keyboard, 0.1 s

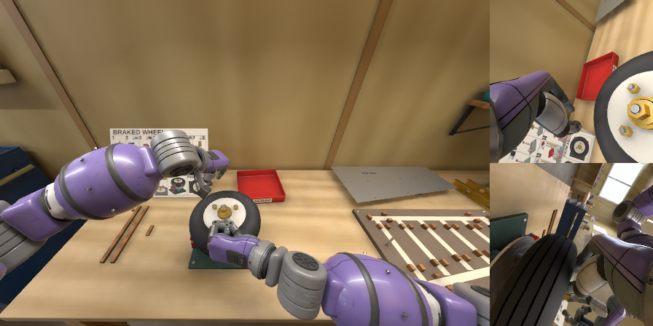R -59 370 261, -26 24 94, -96 0 -26, 2, tips 15 33 125, 16 56 125, 6 45 63, -10 42 56. L -94 330 391, -23 92 33, -65 11 -75, 9, tips 15 -30 125, 15 -64 125, 6 -44 74, -10 -40 66. Base. Head 0 34. Camera 1358, 0 57 83, 100 0 0

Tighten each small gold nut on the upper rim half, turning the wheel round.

R> e1 x2 L> x1
